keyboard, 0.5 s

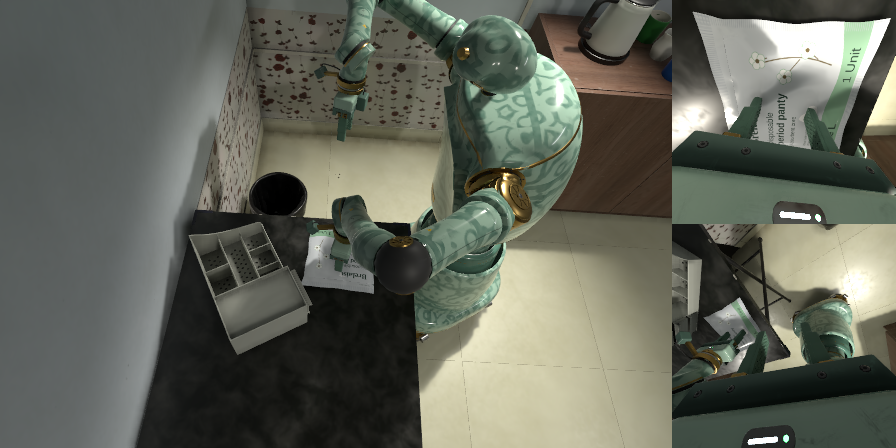R 71 832 785, -4 98 -20, 32 20 92, 46. L 78 1023 515, -1 100 -2, 30 2 95, 60. Camera 1795, 5 86 51, 100 -6 0

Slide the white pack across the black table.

R> d9 f2 s6 q9 j1 L> a1 w1
